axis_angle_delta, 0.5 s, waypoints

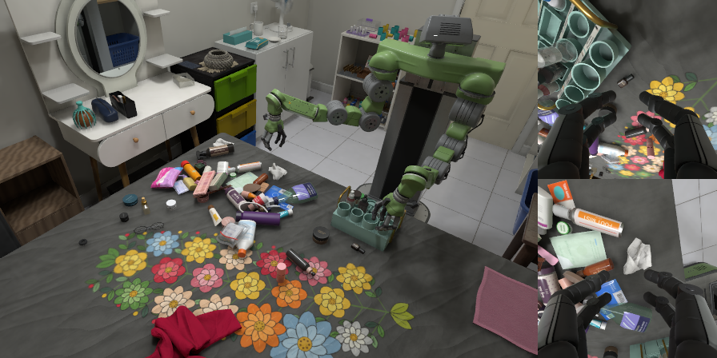R 390 -563 196, 0 0 -100, -94 33 0, 47, tips 19 -32 146, 18 31 146, -18 32 147, -18 -32 146. L 595 84 191, 6 -25 -97, 77 62 -11, 31, tips 18 24 146, 18 -24 147, -18 -24 147, -18 24 147. Base. Camera 1665 253 1163, -66 -43 -62, -57 82 3

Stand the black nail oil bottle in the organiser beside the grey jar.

right position: 0.1 0.0 -0.1; rotation: 0.81 0.59 -0.02 0.2; thumb: 0.0 0.0 0.0; index: 0.0 0.0 0.0; middle: 0.0 0.0 0.0; ring: 0.0 0.0 0.0
left position: 0.0 0.0 0.0; rotation: 0.94 0.34 0.01 0.1; index: 0.0 0.0 0.0; middle: 0.0 0.0 0.0; ring: 0.0 0.0 0.0
base: -0.1 5.2 -2.2
